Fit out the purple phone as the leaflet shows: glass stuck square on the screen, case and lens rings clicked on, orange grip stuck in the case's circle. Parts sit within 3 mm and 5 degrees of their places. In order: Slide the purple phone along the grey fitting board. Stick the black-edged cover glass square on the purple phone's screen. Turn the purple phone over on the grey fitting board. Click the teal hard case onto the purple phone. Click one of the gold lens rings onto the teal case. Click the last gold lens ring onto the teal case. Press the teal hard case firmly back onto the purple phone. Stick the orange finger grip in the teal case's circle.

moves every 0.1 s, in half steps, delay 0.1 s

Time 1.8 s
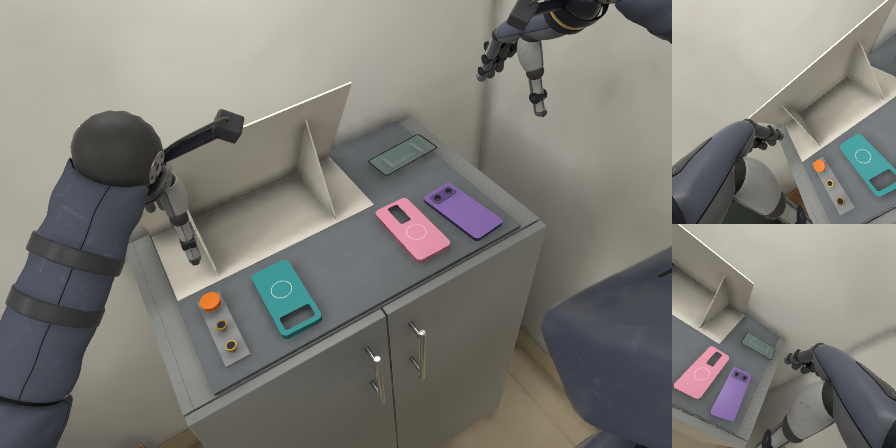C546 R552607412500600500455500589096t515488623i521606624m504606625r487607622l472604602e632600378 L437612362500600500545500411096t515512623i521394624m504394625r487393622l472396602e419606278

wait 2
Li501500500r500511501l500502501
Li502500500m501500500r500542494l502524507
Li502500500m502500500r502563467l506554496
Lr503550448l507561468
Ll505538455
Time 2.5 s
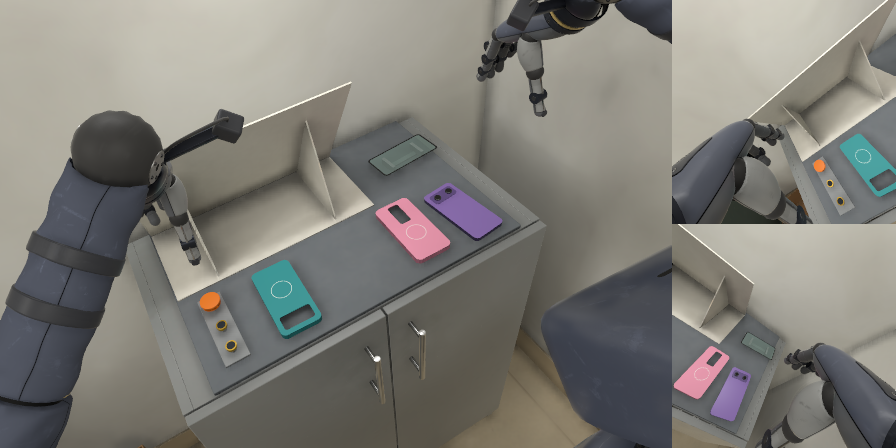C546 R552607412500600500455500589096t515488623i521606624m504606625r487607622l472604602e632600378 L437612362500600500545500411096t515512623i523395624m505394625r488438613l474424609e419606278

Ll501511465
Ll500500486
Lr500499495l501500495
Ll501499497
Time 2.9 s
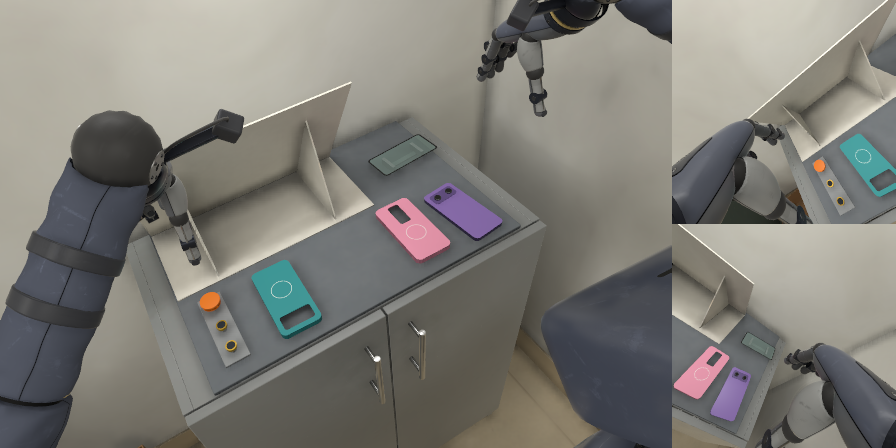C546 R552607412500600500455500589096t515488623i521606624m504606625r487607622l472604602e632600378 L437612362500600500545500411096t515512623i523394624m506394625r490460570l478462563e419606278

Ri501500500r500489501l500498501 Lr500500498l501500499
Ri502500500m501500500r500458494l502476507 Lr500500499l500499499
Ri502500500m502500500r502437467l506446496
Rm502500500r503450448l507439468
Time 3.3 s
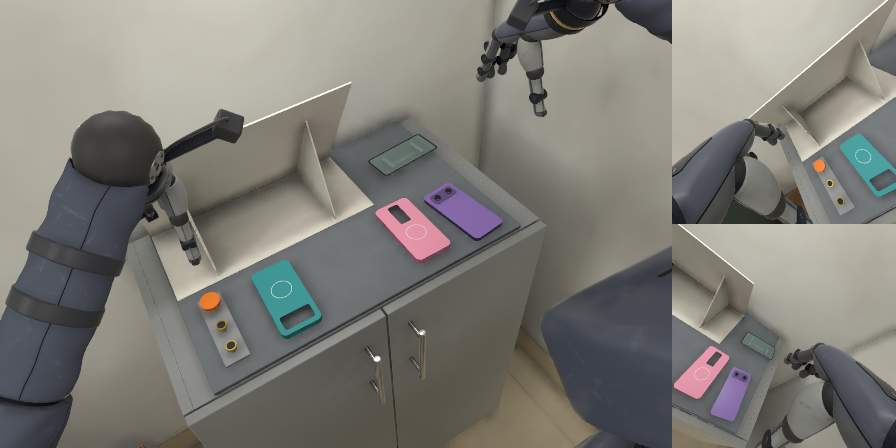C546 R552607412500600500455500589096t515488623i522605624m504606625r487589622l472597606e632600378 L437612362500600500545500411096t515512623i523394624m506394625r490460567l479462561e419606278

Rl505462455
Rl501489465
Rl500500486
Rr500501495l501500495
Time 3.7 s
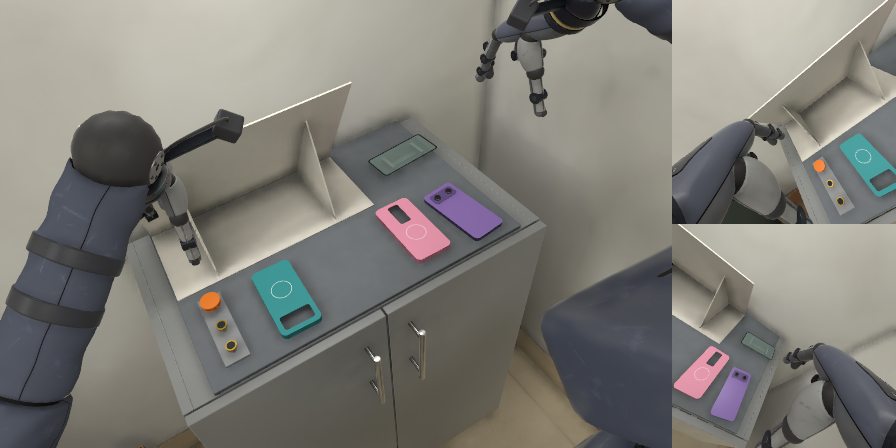C546 R552607412500600500455500589096t515488623i523606624m506606625r490539571l479538566e632600378 L437612362500600500545500411096t515512623i523394624m506394625r490460566l479461560e419606278

Rl501501497 B505500494
Rr500500498l501500499 B518500481
R501502504r500500499l500501499 B531499467
L500506514 B535499462
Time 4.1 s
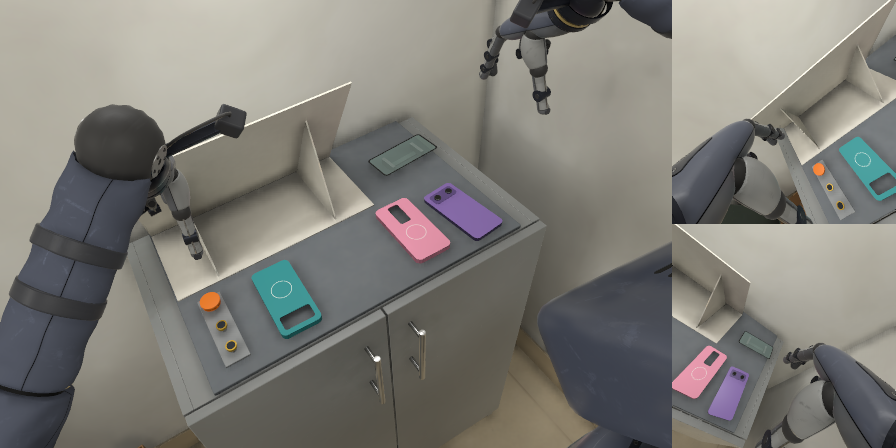C546 R554606413500600501457499590096t515488623i523606624m506606625r490540567l479538560e633600379 L438611366500600501543501410096t515512623i523394624m506394625r490460566l479461560e417606284

B529499469
L502498499 B515500484
L501492483
hold
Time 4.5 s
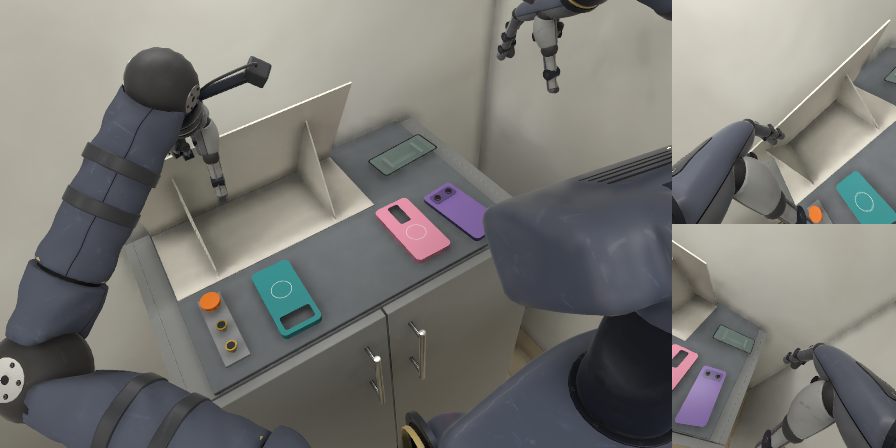C546 R562608428500600499465501594096t515488623i523606624m506606625r490540566l479539560e638600382 L443613392500600499535499406096t515512623i523394624m506394625r490460566l479461560e415606308

R501490480
hold
hold
hold
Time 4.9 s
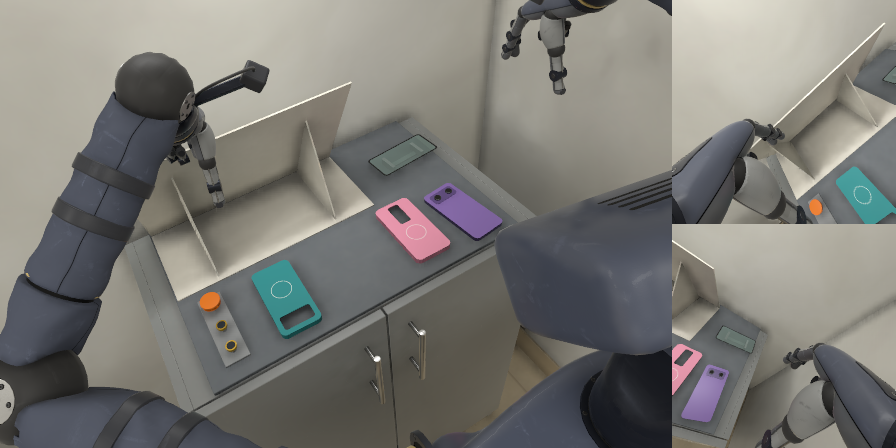C546 R562606423500600501465499594096t515488623i523606624m506606625r490540566l479539560e638600382 L443611387500600501535501406096t515512623i523394624m506394625r490460566l479461560e415606307

hold
hold
hold
R484522520500498500500t500503501i500498501m500497500 L526514509500510500500t500497501i500502501m500503500
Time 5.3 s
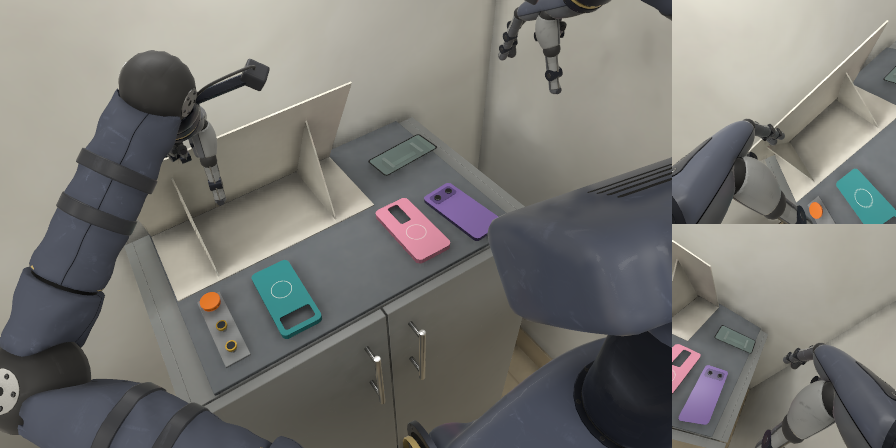C546 R562607424500600500465500594096t515488623i523606624m506606625r490540566l479539560e638600383 L442612388500600500535500406096t515512623i523394624m506394625r490460566l479461560e415606307

R468546538500496500500i500496501m500499500r500500499l500500499 L552530521500520500500i500504501m500501500r500500499l500500499
R456560549500494500500i500495501m500497500r499500500 L573542526500526500500i500505501m500503500r499500500
R448566552500492500500t500503501i500498501r500500499 L584546526500530500500t500497501i500502501
R445572554500492500500i500499500m500498500r500500499l500500499 L592546526500534500500i501501500m500502500r500500499l500500499
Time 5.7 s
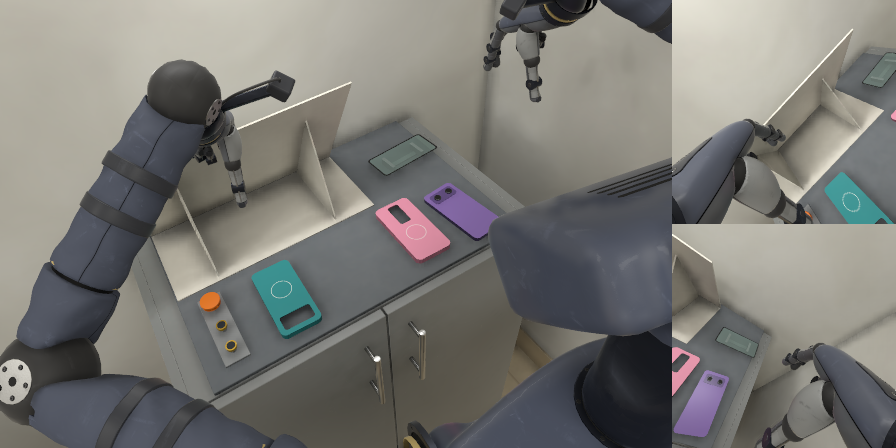C546 R556615431500600500462500593096t515490624i523601625m506604625r490540566l479539559e634603386 L452618391500600500523500403096t515510624i523399625m506396625r490460566l479461559e416609311

R446572555501492502500t500505500i501495500m500495500r500500501l500500501 L592548526500534500500t500495500i501505500m500505500r501500500l500500501
R445572558501492502500i501496500m500495500r500500501l500500501 L590550527500534500500i500504500l500500501e522520540
R445574558503492501500t500504500i500496500m500495500 L590548527502534499500t500496500i500504500m500505500r500500501e524518539
R444572557503492501500t499500500i500501500m500499500 L590546527502534499500i500501500m500501500e529520543
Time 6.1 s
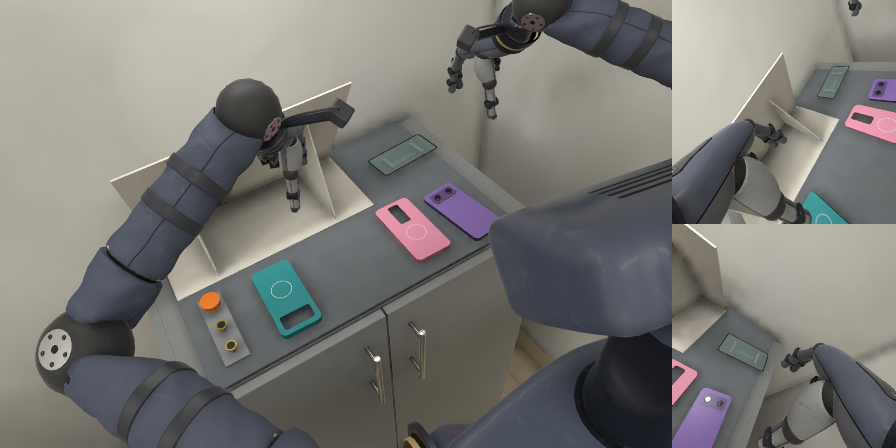C546 R544631443500600499456501590087t515496625i524597626m506599625r490540566l478539560e625609391 L472628397499600500497500400087t515504625i524403626m506401625r491460566l479461560e421613320

R445572554501492502500t500503501i500499500m500499500r500500499l501500499 L590548527499534498500t500497501i500501500m500502500r500500499l500500498
R446572555501492502500t500503500i500498500m500497500r500500499l501500500 L590546527499532498500r500500499l501500500
R445574558503492501500t500502500i500499500m500499500l500500499 L590548527502532499500r500500499l501500499
R444572557503492501500t500501500m500499500r500500498l500500499 L590548527502534499500r500500498l500499499
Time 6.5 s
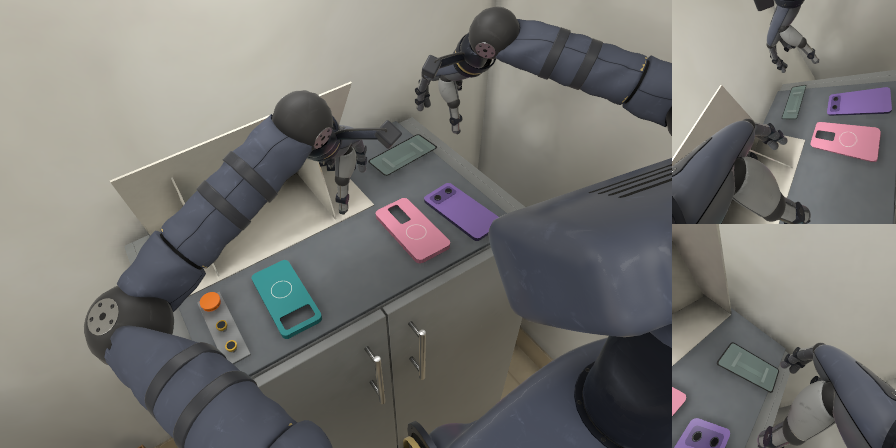C546 R532647456500600499451501587083t515498625i524595626m506597625r490540566l479539559e612615395 L492639403500600499472499404083t515501625i524405626m506403625r490460565l479461559e428618331

R445568554501492502500i500500499m500499500r500500501l500500501 L589548525502534499500l500499498
R456556546501492502500t500501500i500499500r500501500l501500500 L589548525502534499500
R467542534503494501500r500500499l500501499 L590548527502534499500e557522542
R483522518t500500499r500500501l500501500 L592546526502532499500r500500499e560520539
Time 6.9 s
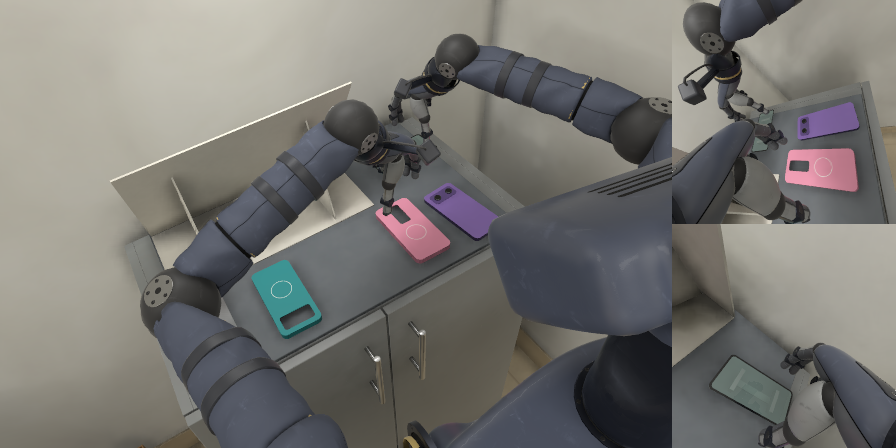C546 R520662467500600499445501584081t515499625i524595625m506595625r490540566l479539559e596622397 L512650409500600500448500415082t515501625i524405626m506404625r490460564l479460557e440625341

Rr500500501l500500501 L592546526502532499500e566524538
Rt500499500r500500501 L592548526500534500500e571524534
R500498500 L589546525502532499500
L572538522502526499500
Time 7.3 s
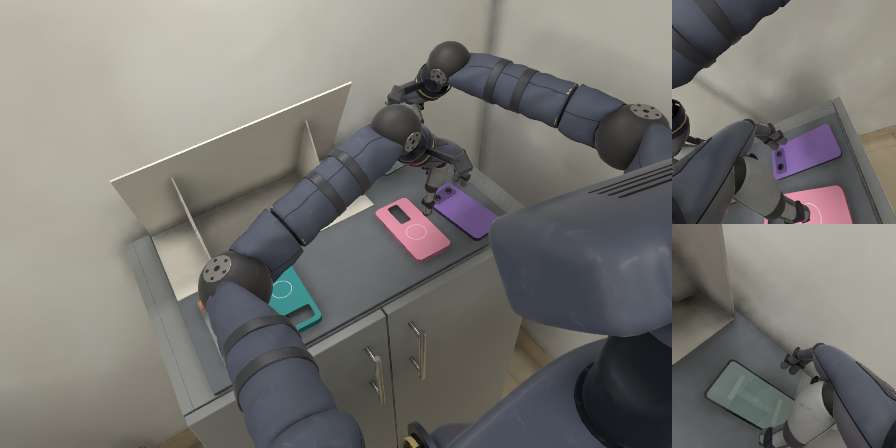C546 R518665469500600500444500583080t515499624i524594626m506595625r490540566l479539560e593623397 L532660415500600500428500431082t515501625i524405626m506404625r490460563l479460557e455629350

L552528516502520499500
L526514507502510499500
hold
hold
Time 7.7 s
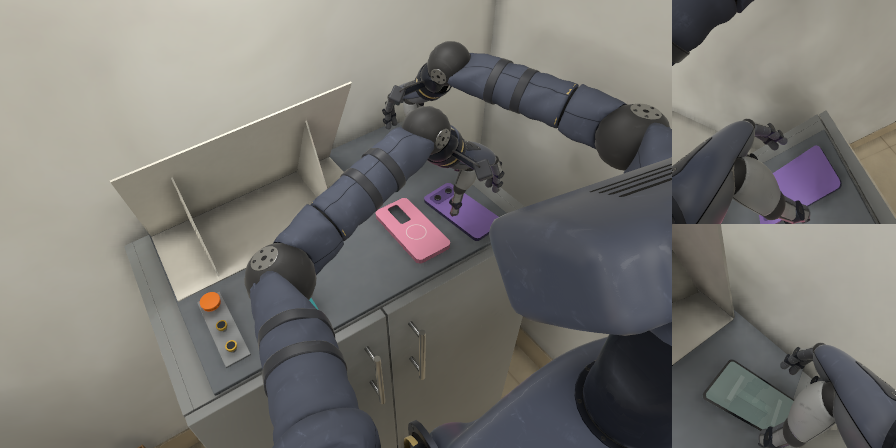C546 R518665470500600501445499583081t515499625i524594626m506595625r490540566l479539560e593623397 L545667419500600500418501443082t515501625i524405626m506404625r490460563l479460557e466633354

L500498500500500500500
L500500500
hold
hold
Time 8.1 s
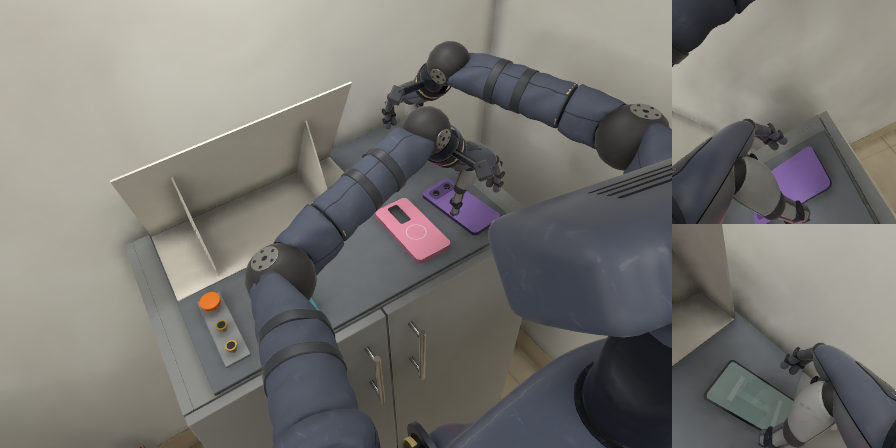C546 R518665470500600501445499583081t515499625i524594626m506595625r490540566l479539560e593623397 L545667419501600500418501443082t515501625i524405626m506404625r490460563l479460557e466633354

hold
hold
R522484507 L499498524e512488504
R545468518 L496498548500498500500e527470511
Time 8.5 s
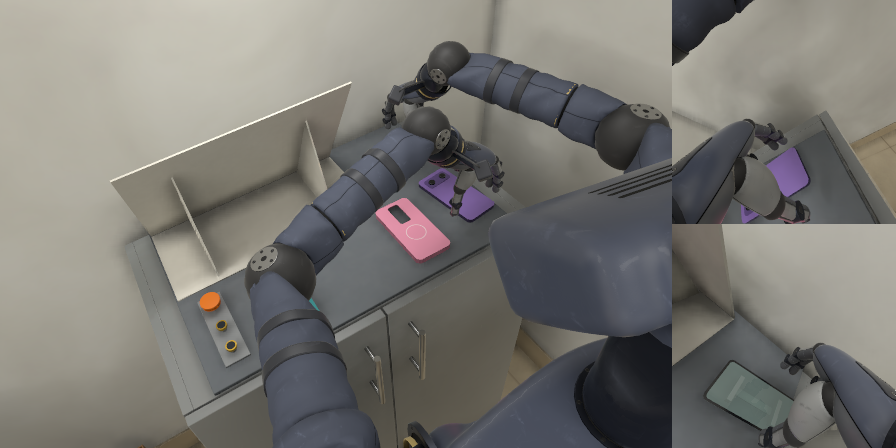C546 R518665470500600501445499583081t515499625i524594626m506595625r490540566l479539560e593623397 L544667419501600500418501443082t515501625i524405626m506404625r490460563l479460557e466633354

R564456524 L498498554e535466513
R572454524 L498498547500498500500e533472509
R562458521 L497500528e519482504
R544468516 Le506492501
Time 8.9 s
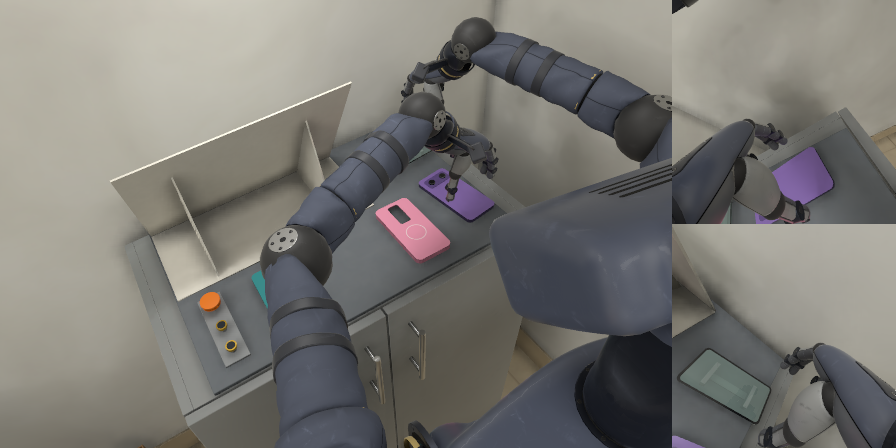C546 R531656474500600501445499583081t515499625i524594626m506595625r490540566l479539560e600619397 L544666430500600500419500442082t515501625i524405626m506404625r490460563l479460557e473626356

R522482507
L497498499
R500500500
hold
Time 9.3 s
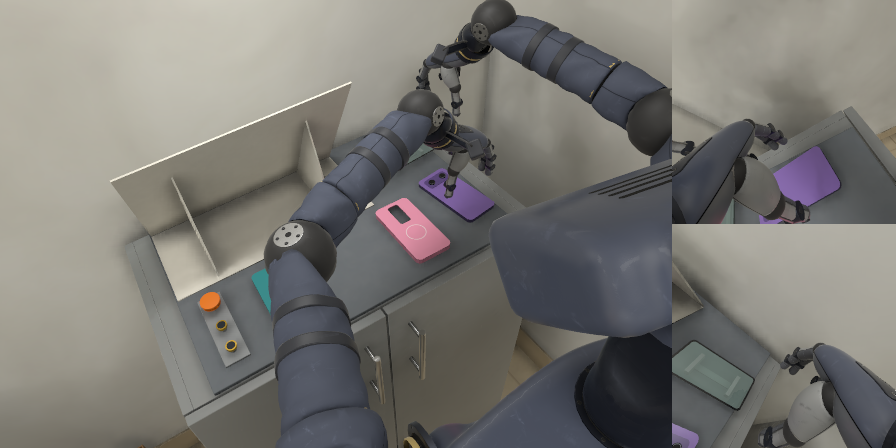C546 R537652476500600501445499583081t515499625i524594626m506595625r490540566l479539560e602618397 L543666431501600500419501442082t515501625i524405626m506404625r490460563l479460557e474625356

L500504500t500498500i500501500m500501500
L502524499t500495500i500502500m500503500r500499498l500500498e500504500
L503546498r500500497e500510500
L501548497t499503499i500499500m501500500r500500504l500501503e496516498
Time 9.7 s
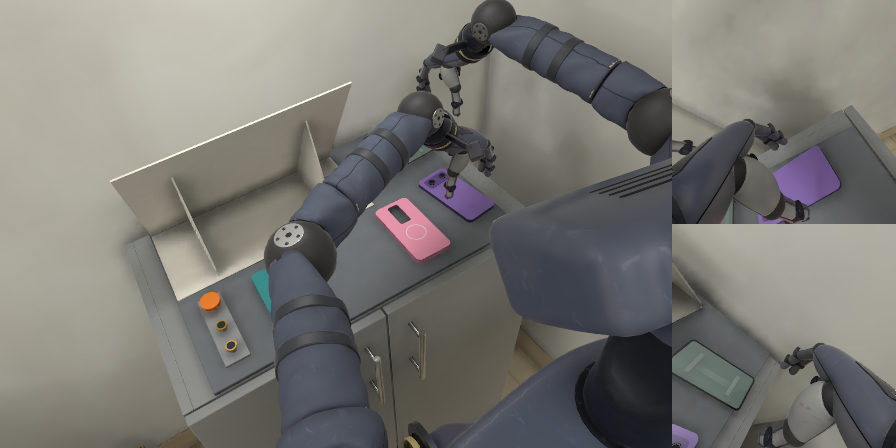C546 R537652477500600501445499583081t515499625i524594626m506595625r490540566l479539560e602617397 L544669431501600500419501442078t516498625i524406626m506405625r490459562l479460557e474626356

L499538498r499499504l500500502
L500524500m500499500r499499503l500500502
L500516500r500500502l500500501
L500510500t500501500r500501501
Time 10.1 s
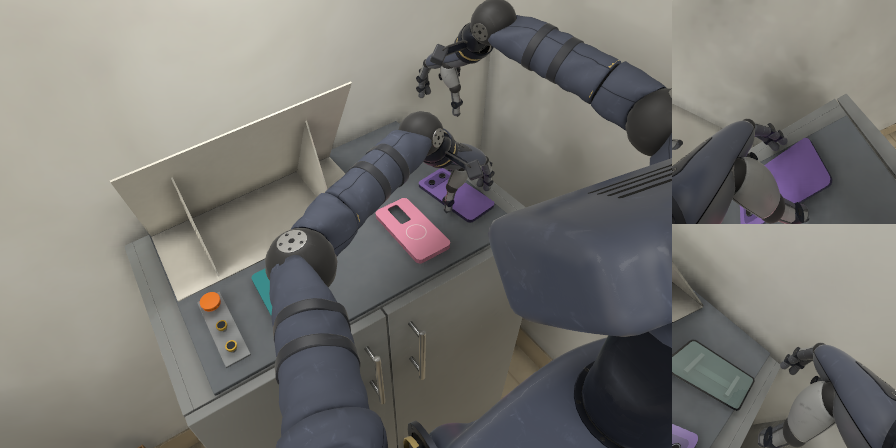C546 R537652477500600501445499583081t515499625i524594626m506595625r490540566l479539560e602618397 L544677431501600500419501441081t515501625i524405626m507405625r490459565l478460558e474629356

L500506500
L500504500
hold
hold
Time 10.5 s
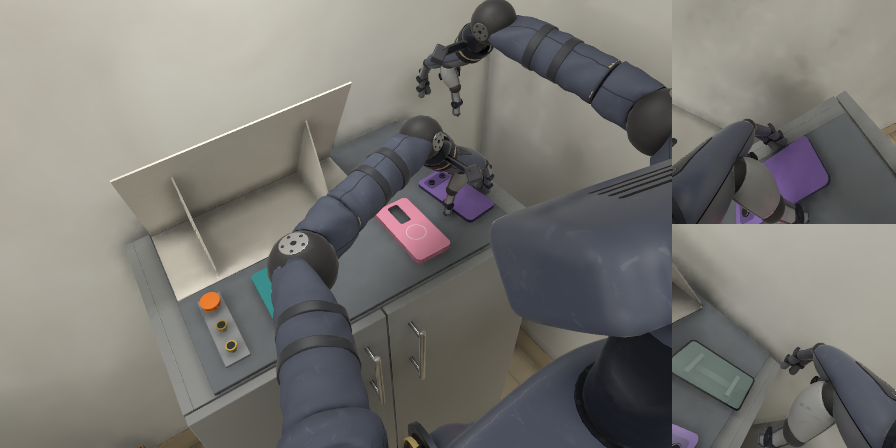C546 R537652477500600501445499583081t515499625i524594626m506595625r490540566l479539560e602618397 L544679431501600500419501441082t515502624i524405626m506405625r490460566l478461559e474630356

L501498497
hold
hold
hold
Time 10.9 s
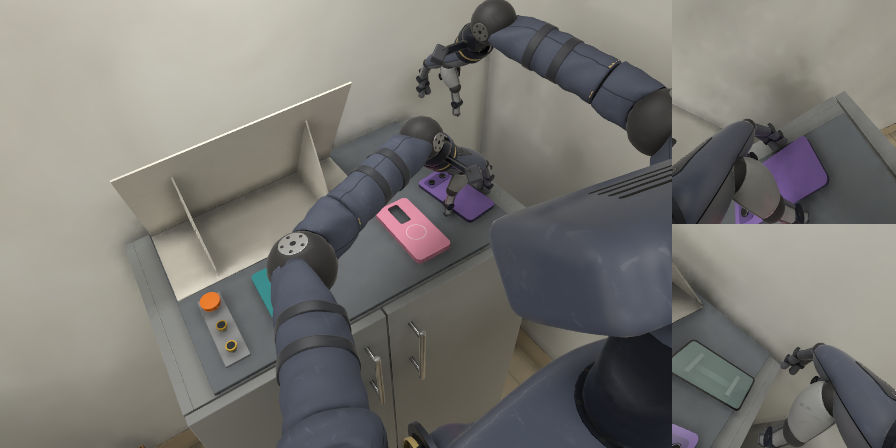C546 R537652477500600501445499583081t515499625i524594626m506595625r490540566l479539560e602618397 L544679430501600500419501442082t515502624i524405626m506405625r490460566l478461559e474630356

Lt500496500i500503500m500504500
L500500500i500509500m500505500
Lt500496500m500505500
Lt500496500i500503500m500505500
Lt500496500i500498500m500504500
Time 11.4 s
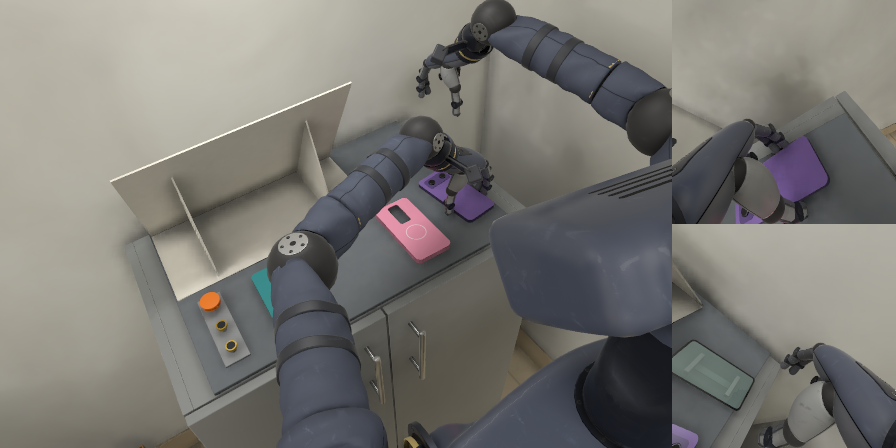C546 R537652477500600501445499583081t515499625i524594626m506595625r490540566l479539560e602618397 L544679431501600500419501441071t515497625i524412626m506410625r490460566l478461559e474630356

Lt500496500
Lt500499500i500501500m500501500
Lt500494500i500504500m500503500r500500498l501500499
Lm500504500r500500497l501500497
Lt501493500i500504500m500505500r500500497
L501500497r500500497l501500497
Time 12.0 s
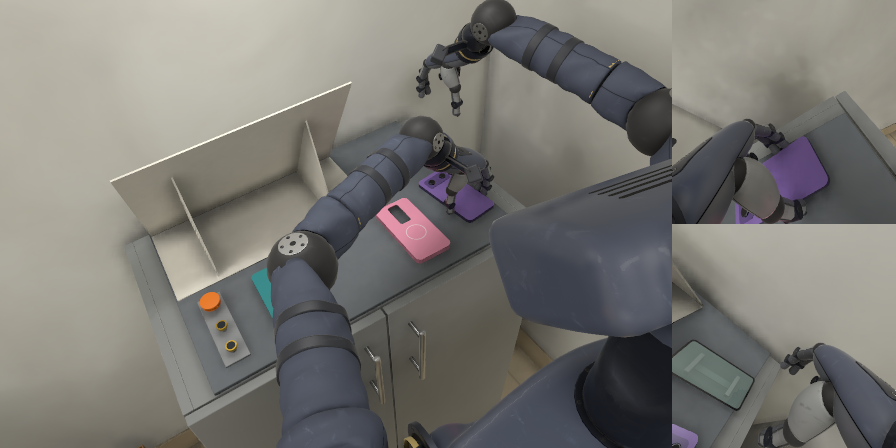C546 R537652477500600501445499583081t515499625i524594626m506595625r490540566l479539560e602618397 L544679431501600500419501442068t515495624i524412626m506412625r490460564l479461557e474630356

L506500487500502500500r500500497
L514500474500504500500m500505499l500500498
L521500460500506500500r500500497l500499498
L524500453500506500500
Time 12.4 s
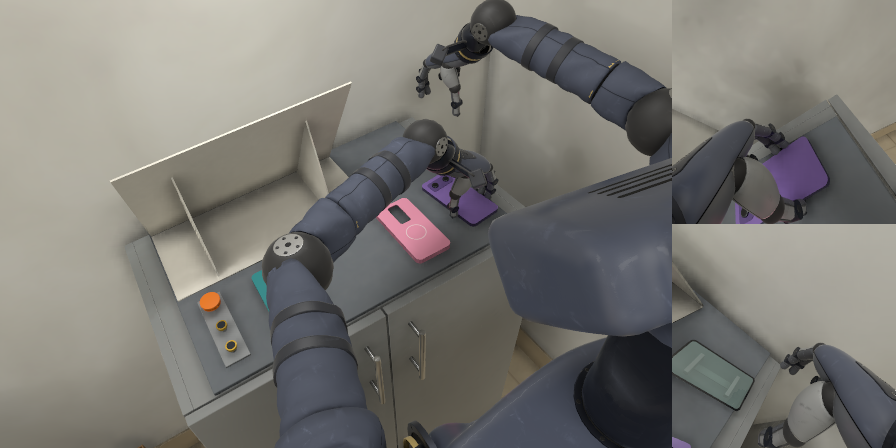C546 R537652477500600501445499583081t515499625i524594626m506595625r490540566l479539560e602618397 L546679427501600501418501443067t515495624i524413626m506413625r490460561l479461554e472630355

L524500453500506500500
L526500452500508500500t500492500r500499499l500499499e486494497
L526500452500508500500e489494498
L526500452498506501500e491496497
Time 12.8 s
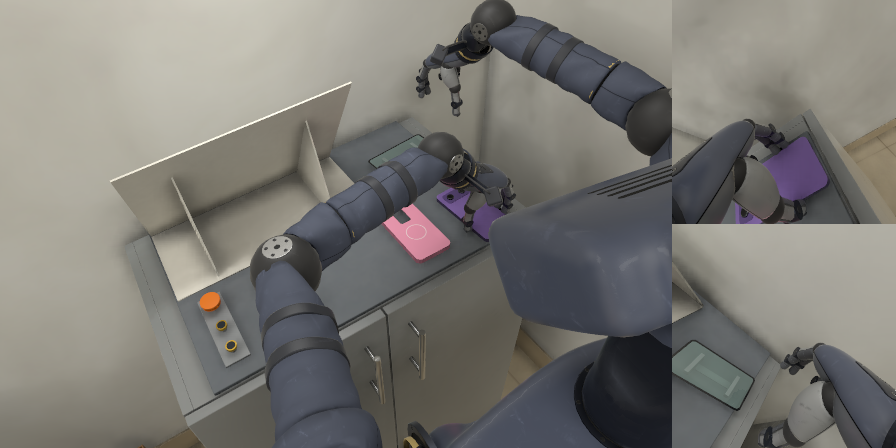C546 R537652477500600501445499583081t515499625i524594626m506595625r490540566l479539560e602618397 L551679416500600501415501448067t514495624i524413626m506413625r490459559l479459553e468630355

L526500452497506499500t502493500r500499499e494496499
L524500453499506498500
L519500461500504500500
L514500471t501494500i500502500m500503500
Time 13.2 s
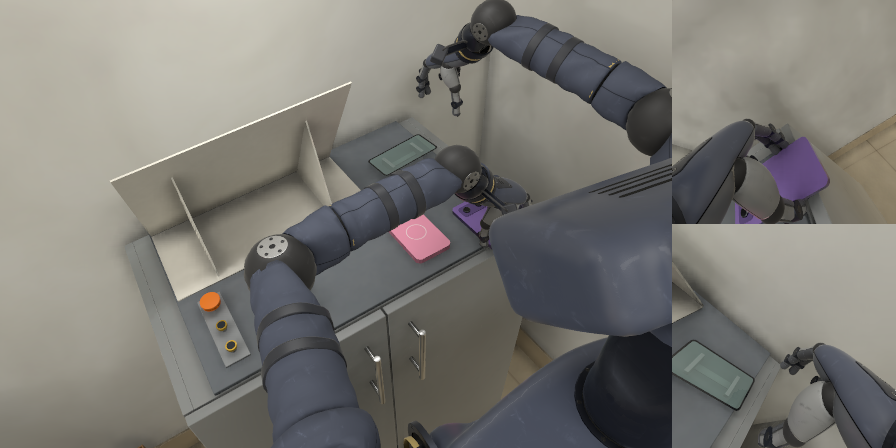C546 R537652477500600501445499583081t515499625i524594626m506595625r490540566l479539560e602618397 L557679406501600500413501451067t515495624i524413626m506413625r490458558l478459552e467629354

L507500486t500498500i500501500m500501500
Lt500501500i500499500m500499500
Lt500502500i500498500m500498500
Lt500503500i500496500m500497500
Lt500504500i500496500m500496500
Lt500503500r500500502l500500502
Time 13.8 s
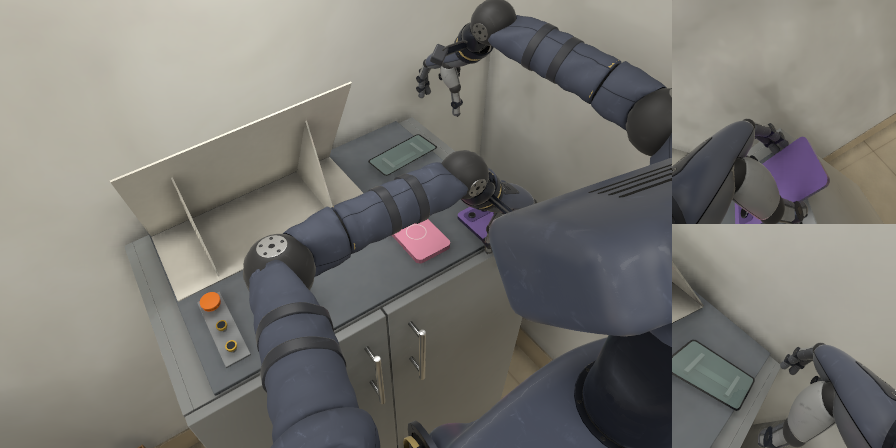C546 R537652477500600501445499583081t515499625i524594626m506595625r490540566l479539560e602618397 L558679403500600500413500451072t515497624i524410626m506411625r490458558l478459552e466629354

Lt500501500m500498500l500500503
Lr500503504l500500503
Lr500503504l500500503
Ll501502503
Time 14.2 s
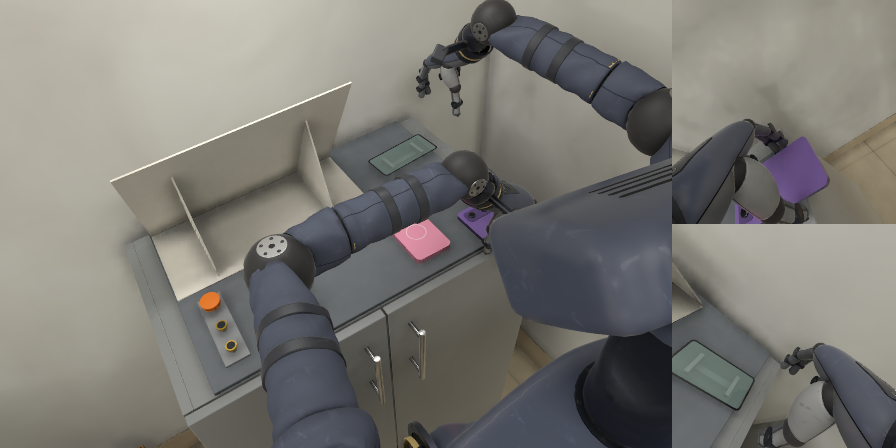C546 R537652477500600501445499583081t515499625i524594626m506595625r490540566l479539560e602618397 L558679403500600500413500452077t515500624i524408626m506408625r490459560l478459555e466629354

Lr500500502l501502503
Ll501501503
Lr500499501
L501500497r500499501l500500501
L501504494r500499501
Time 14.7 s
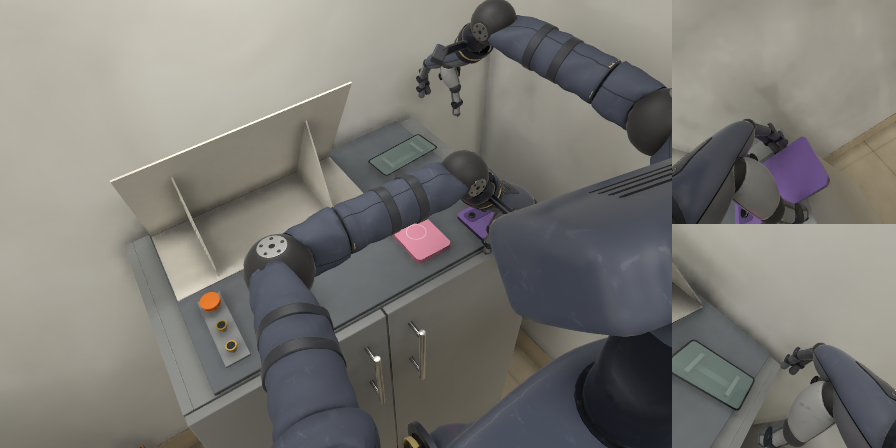C546 R537652477500600501445499583081t515499625i524594626m506595625r490540566l479539560e602618397 L558679404500600500413500452077t515500624i524408626m506408625r490461564l479461559e466629354

L499506496r500499501
L499504498
L500502500
Lt500495500i500503500m500504500
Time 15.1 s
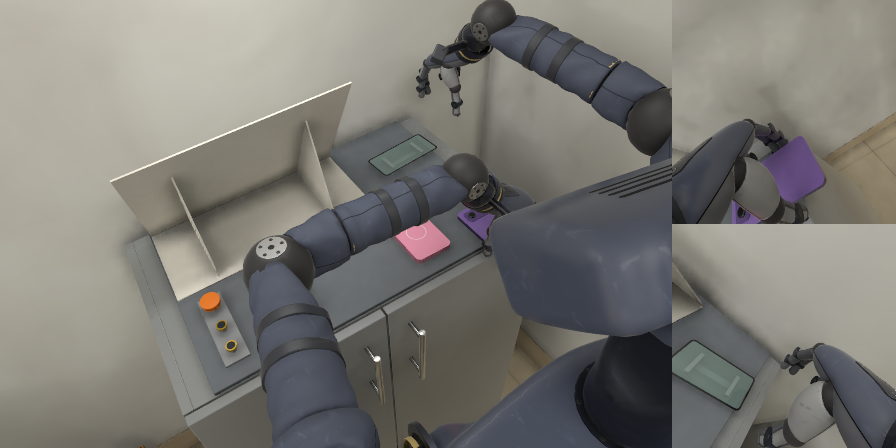C546 R537652477500600501445499583081t515499625i524594626m506595625r490540566l479539560e602618397 L558680403500600500413500452077t515500624i524408626m506408625r490460565l479461560e466629354

Lt500488500i500511500m500511500
Lt500492500i500505500m500507500
Lt501491500i500503500l500500499
Lt501478499i499507500m500508499r500500497l500500497
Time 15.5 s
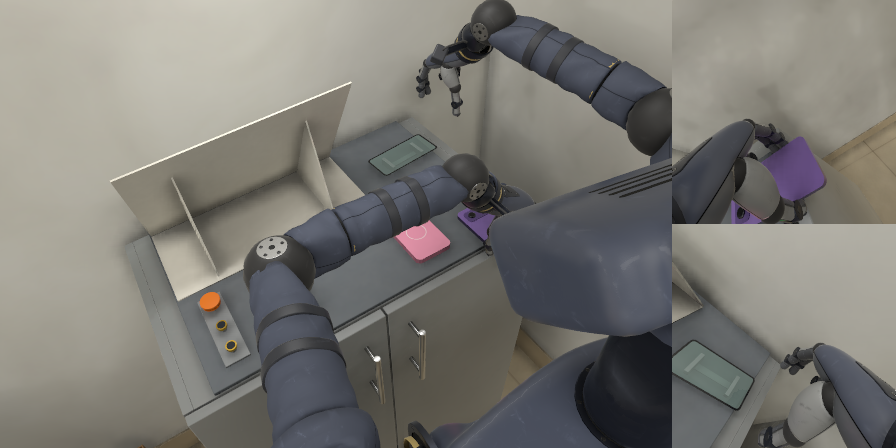C546 R537652477500600501445499583081t515499625i524594626m506595625r490540566l479539560e602618397 L558680403500600500413500452068t515495624i524412626m506413625r490460566l479461560e466629354

Lt502466496i499514500m500514498l501500497
Lr500500497
Lt502466495i499517499m500517497r500500497l501499498
Ll500500498
Lr500500497l500500498
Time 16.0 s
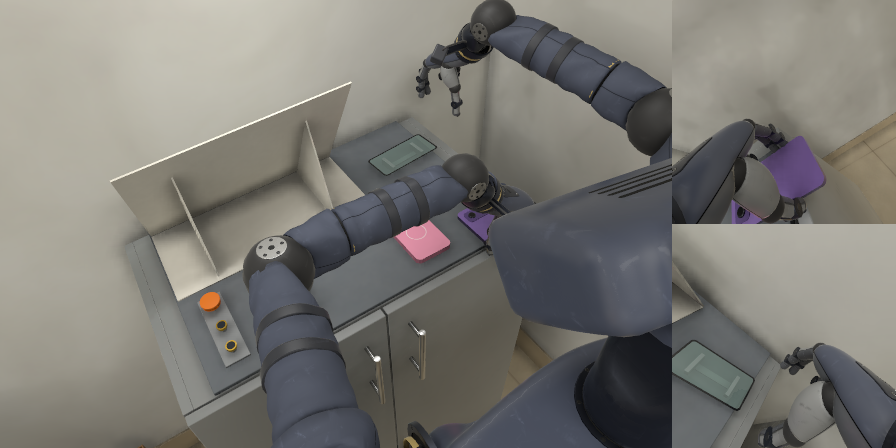C546 R537652477500600501445499583081t515499625i524594626m506595625r490540566l479539560e602618397 L558680403500600500413500451065t515493625i524413626m506413625r491460561l479460556e466629354

Lt502466494r499500497l500500498
hold
L500492500r500499498l500499498
L500482500
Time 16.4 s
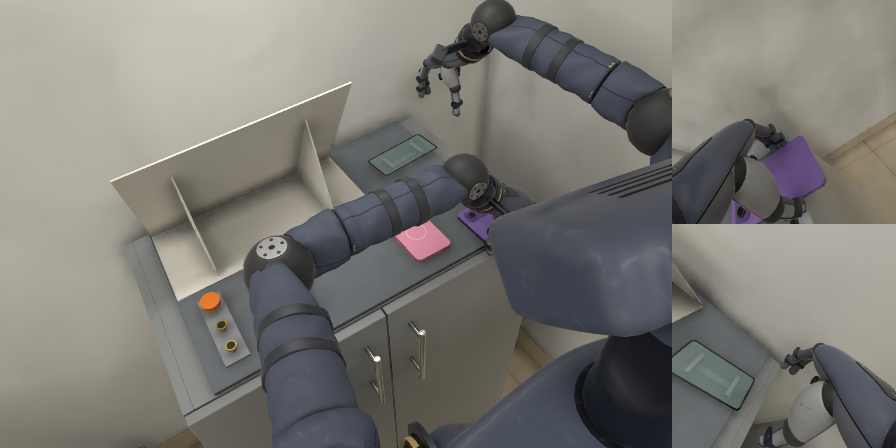C546 R537652477500600501445499583081t515499625i524594626m506595625r490540566l479539560e602618397 L558680403500600500413500451065t515493625i524413626m506413625r490460558l479460553e466629354

L502470499
L501462497r499499499l500499499
L499456498
L498458501
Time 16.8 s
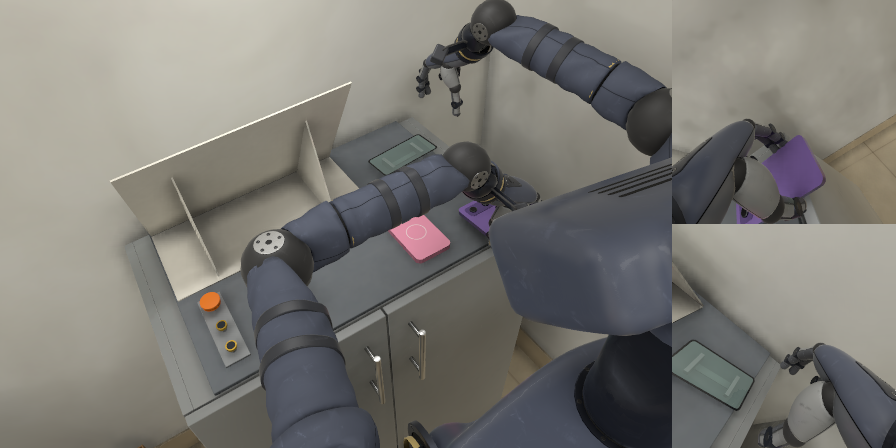C546 R537652477500600501445499583081t515499625i524594626m506595625r490540566l479539560e602618397 L558673403501600500413500452065t515493625i524413626m506413625r490459557l478459552e466627354

L500474500r500499499l500499499
L502490499
hold
hold
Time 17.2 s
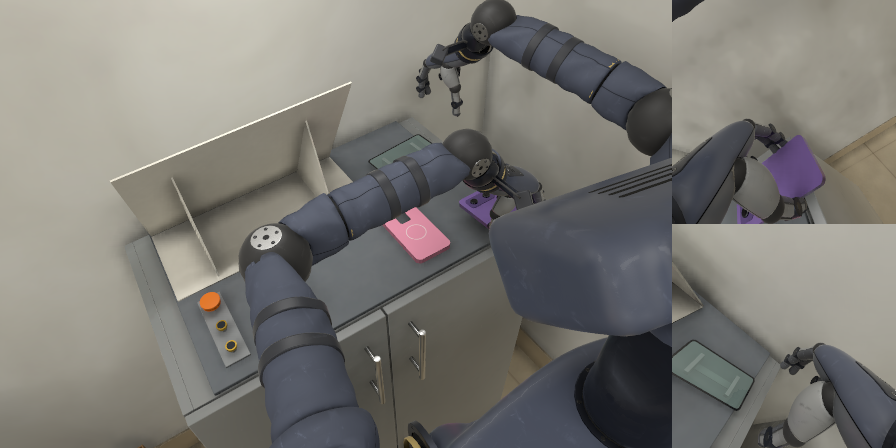C546 R537652477500600501445499583081t515499625i524594626m506595625r490540566l479539560e602618397 L558669403501600500413500452065t515493625i524413626m506413625r490458556l478458551e466624354

L489498509514500503500e488490496
L477498520529500507500e476482492
L469496526540500509500e470478491
L465492531545500511500
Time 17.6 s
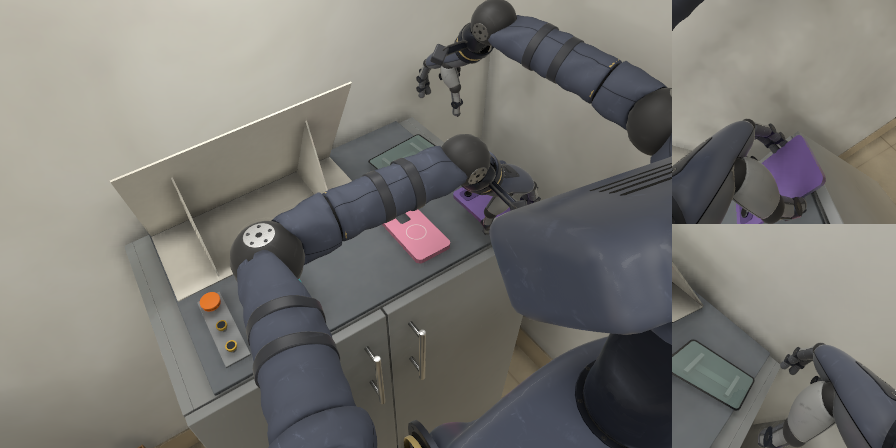C546 R537652477500600501445499583081t515499625i524594626m506595625r490540566l479539560e602617397 L555669406497599514413504452065t515493625i524413626m506413625r490458556l478458551e464622354

L463486532548500511500
L464484529548500511500
L465478526548500511500
L466474525548500511500
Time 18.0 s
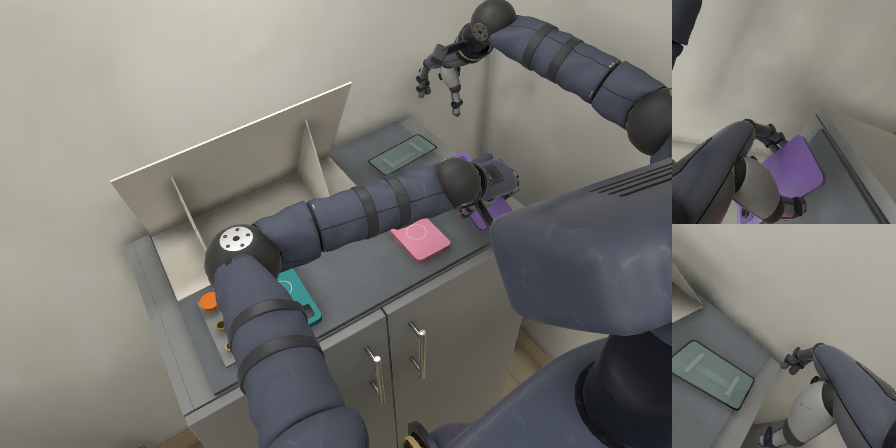C546 R537652477500600501445499583081t515499625i524594626m506595625r490540566l479539560e602618397 L547665415489587548412514455065t515493625i524413626m506413625r490458556l478458551e457620351

L468472521549500513500
L468468517549500513500
L468464514549500513500
L469462511549500513500e476520485
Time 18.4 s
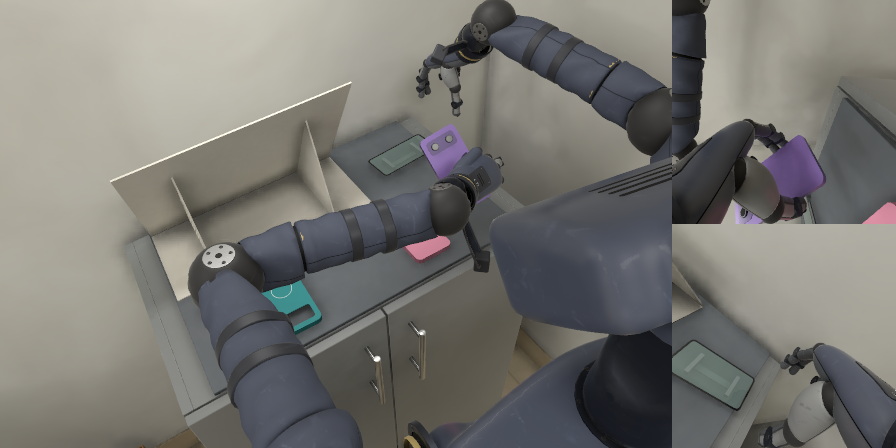C546 R537652477500600501445499583081t515499625i524594626m506595625r490540566l479539560e602618397 L539658420483563576410521462065t515493625i524413626m506413625r490458556l478458551e451624348

L468460507548500511500
L472456502548500511500
L473456499549500513500
L472456494549500513500
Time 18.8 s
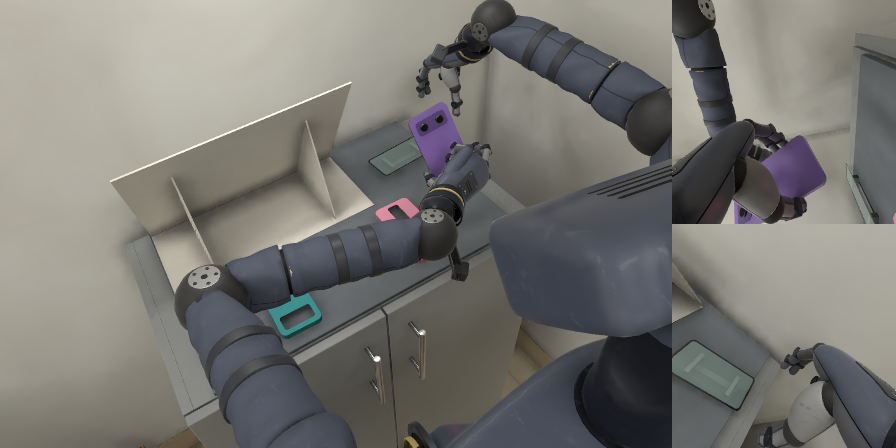C546 R537652477500600501445499583081t515499625i524594626m506595625r490540566l479539560e602618397 L532648422479530593408526471065t516493625i524413626m506413625r490458556l478458551e445630344

L475456488549500513500e479526480
L476454485549498513500
L478454481549500513500
L479456476548500511500
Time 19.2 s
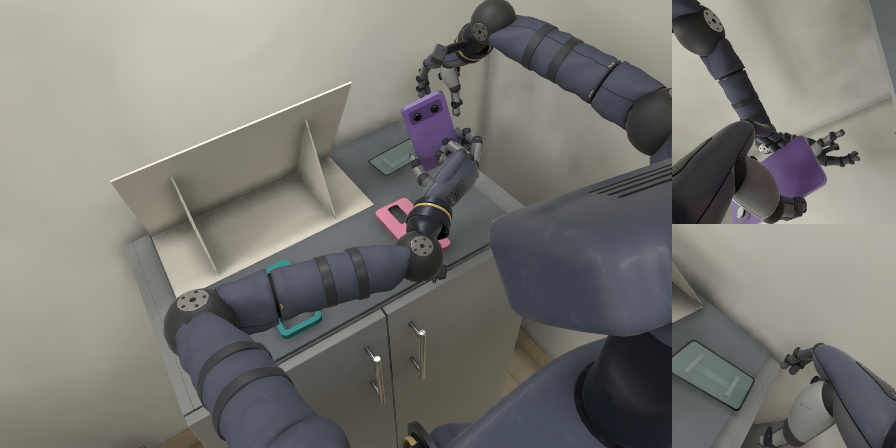C546 R537652477500600501445499583081t515499625i524594626m506595625r490540566l479539560e602618397 L527636419477492597406526480065t516493625i524413626m507413625r490458556l478458551e440636340

L478458471548500511500e481518479
L479458466549500513500
L482462462549500513500
L482464459549500513500
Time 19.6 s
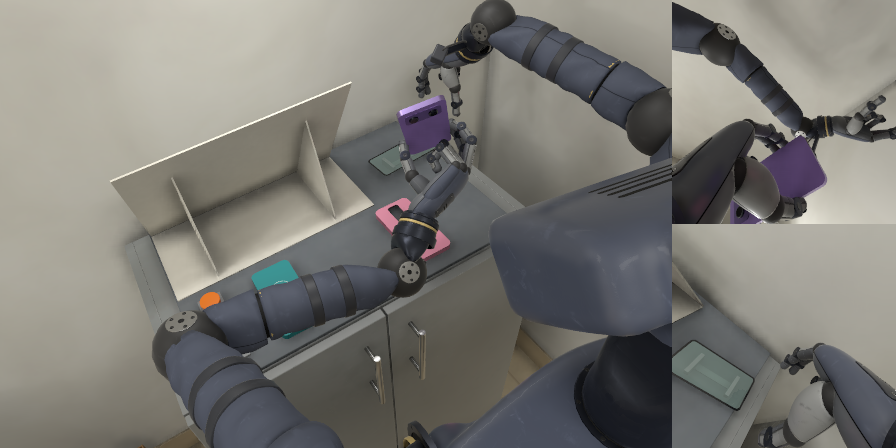C546 R537652477500600501445499583081t515499625i524594626m506595625r490540566l479539560e602618397 L522626412480456587403523489065t516493625i524413626m506413625r490458556l478458551e436641335

L484466455549500513500e487498487
L485470452549498513500e485492488
L484472448548498511500e485492488
R496502498 L485476445548500511500e485492488
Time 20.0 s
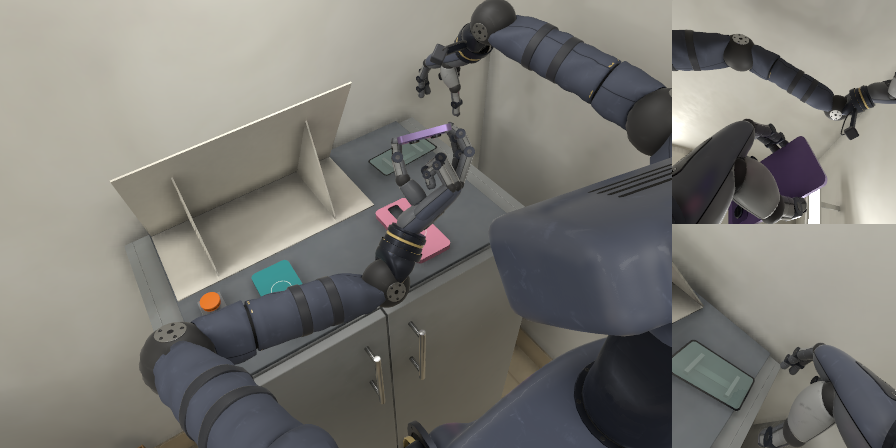C546 R537652477500600501445499583081t515499625i524594626m506595625r490540566l479539560e602618397 L519618401485426565401516496065t516493625i524413626m506413625r490458556l478458551e433642331

R476512489 L486482442549500513500e485490488
R451526480 L486484442549500513500e490488492
R431540472 L486490442548500511500e491488494
R421546468 L487494441547500512500e491488494
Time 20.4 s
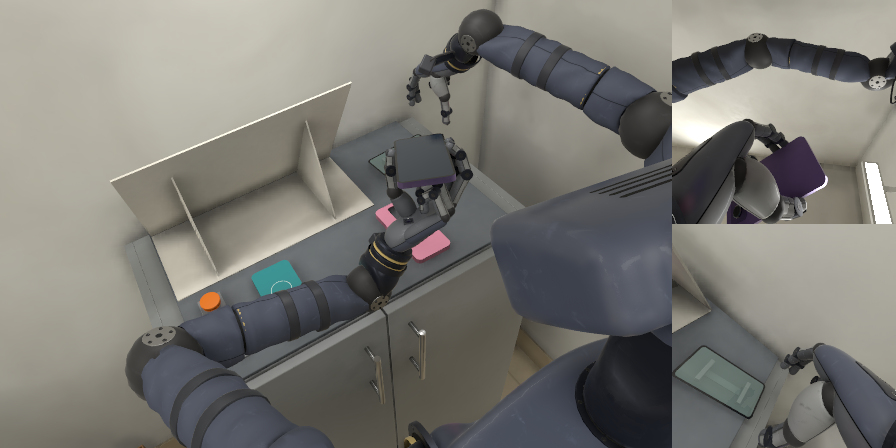C546 R529656474500600501445499583081t515499625i524594626m506595625r490540566l479539560e600619397 L516614387494406534400507501065t515493625i524413626m506413625r490458556l478458551e429640328

R431542472 L490496449540500509500e491490494
R448530479 L492498462531498506500e495492496
R473514489 L497498481517498503500
R495504496
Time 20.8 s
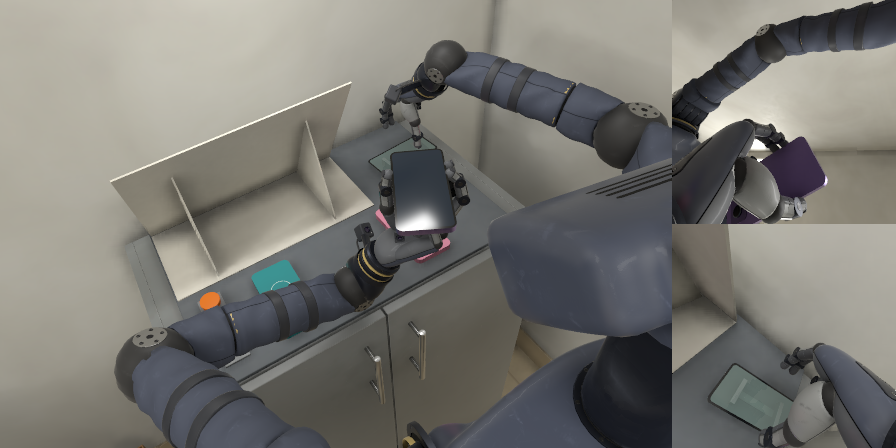C546 R516664468500600501444500583081t515499625i524594626m506595625r490540566l479539560e592622397 L514614376500400508400500502065t515493625i524413626m506413625r490458556l478458551e428638327

L502498499
hold
R499504498
R499526498
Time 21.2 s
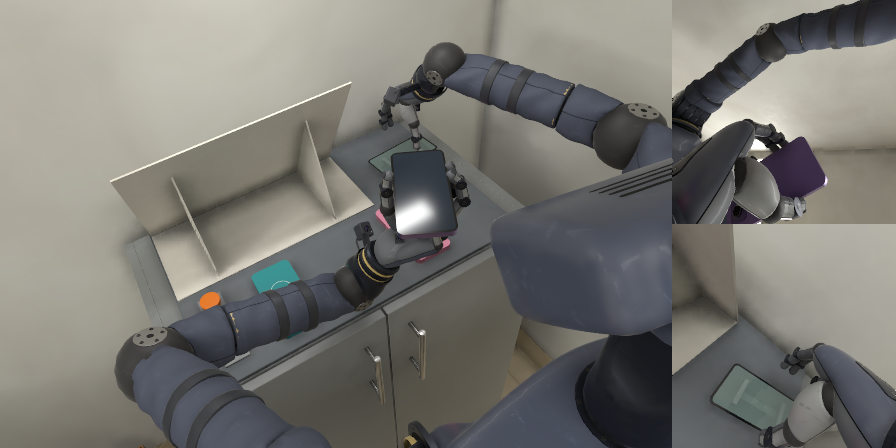C546 R516664468500600501445499583081t515499625i524594626m506595625r490540566l479539560e592623397 L514613376500400507400500502065t515493625i524413626m506413625r490458556l478458551e428637327

R502550499
R503552501
R502540499
R500526500
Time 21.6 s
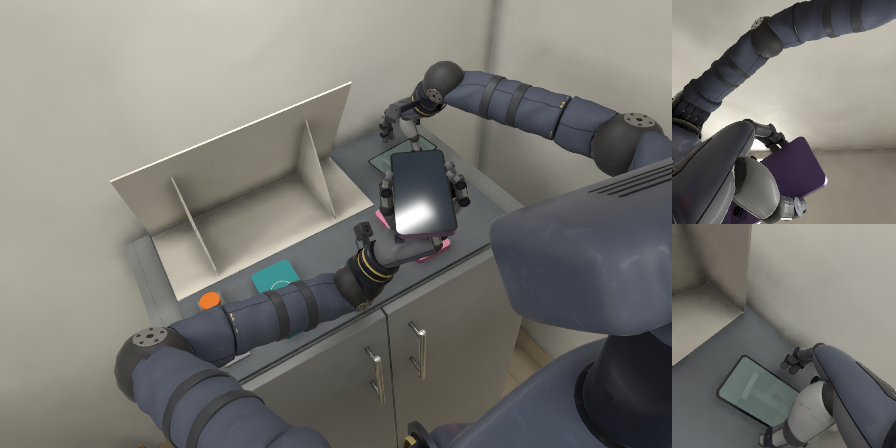C546 R516674468500600501445499583081t515499625i524594626m506595625r490540566l479539560e592627397 L514613376500400507400500502065t515493625i524413626m506413625r490458556l478458551e428637327

R499516498
R499508498
hold
hold
